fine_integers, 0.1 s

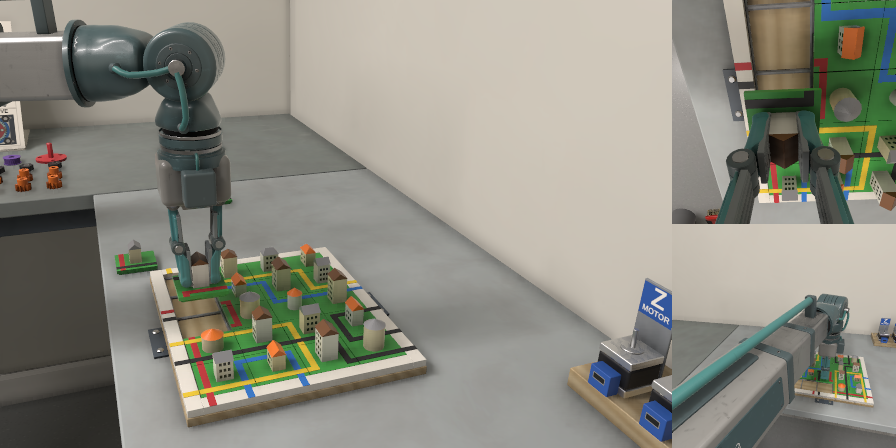R 613 -199 84, 0 1 -100, 100 0 0, 17. Base. Camera 522 -851 404, 34 86 -38, 93 -35 2
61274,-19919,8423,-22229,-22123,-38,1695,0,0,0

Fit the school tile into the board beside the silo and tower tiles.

61254,-20184,5543,-22074,-22370,41,0,-15,0,0
